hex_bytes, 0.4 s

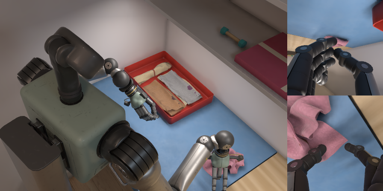R 336 1312 776, 3 100 -1, -4 -1 -100, 34, tips 0 -26 145, 23 94 136, 0 26 147, -23 95 135. L 53 1190 995, 65 68 -35, 48 0 88, 0, tips 0 6 145, 23 -6 146, 0 -9 147, -23 -5 146. Base. Camera 1349, 0 73 69, 100 -1 0

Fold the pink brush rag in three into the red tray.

7F57DA899800800800BAA800800800800800800800800800800800800800800800800800800FFF800800800800800800800800800800800800800800800
